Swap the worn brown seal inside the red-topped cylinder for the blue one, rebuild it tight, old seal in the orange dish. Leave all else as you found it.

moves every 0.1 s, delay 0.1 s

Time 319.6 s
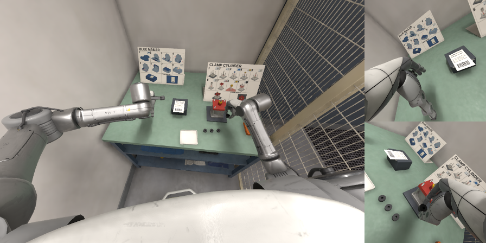C555 R574646374500600500461500592010t516533634i517569636m507548569r489546560e604630271 L458633374500600500518500402104t509510633i525388635m506387635r489387631e387578300

R489472532500480501500
R488477535500480500500e501475549
R486483539500480500500
R484489542500480501500
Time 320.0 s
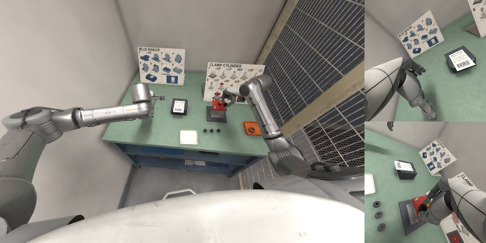C555 R569635388501600499436501577010t516533634i517569636m507548569r489546560e608620290 L458633374500600500518500402104t509510633i525388635m506387635r489387631e387578300

R484497544501481501500
R484505544501483501500
R486514538501487500500
R489519528501491500500
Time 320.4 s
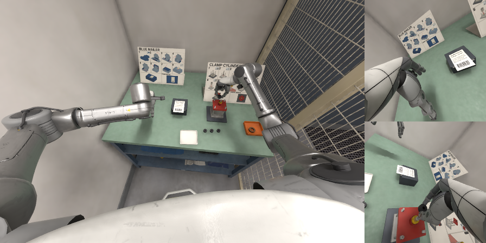C555 R562636406500600499418501557010t516533634i517569636m507548569r489546560e603608310 L459633374500600500518500402104t509510633i525388635m506387635r489387631e387578300

R493519516501494500500
R497516507502497500500
R499509501
R500503498501500500500
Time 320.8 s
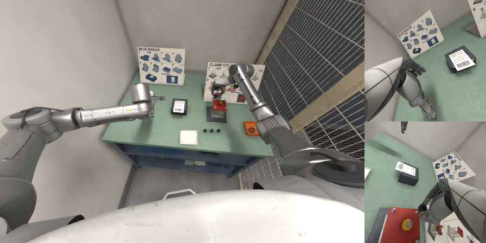C555 R560644413500600499413500550010t516533634i517569636m507548569r489546560e597604317 L459633373500600500518500402104t509510633i525388635m506387635r489387631e387578299

hold
R499499499
hold
hold
hold
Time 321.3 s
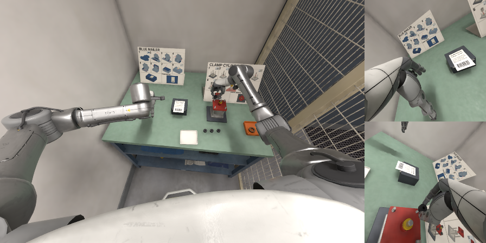C555 R560644413500600500414500550010t516533634i517569636m507548569r489546560e596605317 L459633373500600500518500402104t509510633i525388635m506387635r489387631e387578300

R498502499t502515496i502483495m500501499r500501500
R498505499t502516495i502482494
R498507499t502517495
R499507498t503517495
R499507498
